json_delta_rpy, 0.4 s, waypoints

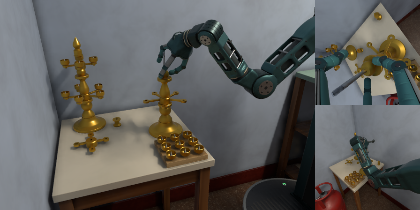R 599 -227 988, 32 -47 -82, -25 80 -55, 66, tips 0 -56 152, 18 10 153, -42 24 152. Base. Camera 890 656 1252, -25 -88 -41, -96 28 -3

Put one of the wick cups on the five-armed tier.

{"arm": {"position": {"x": -29.8, "y": 35.6, "z": 5.3}, "rotation": {"roll": 2.5, "pitch": 0.7, "yaw": -4.1}, "thumb": {"thumb_x": 0.0, "thumb_y": -0.2, "thumb_z": 0.2}, "index": {"index_x": 0.1, "index_y": -0.1, "index_z": 0.1}, "middle": {"middle_x": -0.1, "middle_y": 0.1, "middle_z": -0.1}}, "base": {"forward": 0.2, "left": 0.0, "turn_left": 0.0}}
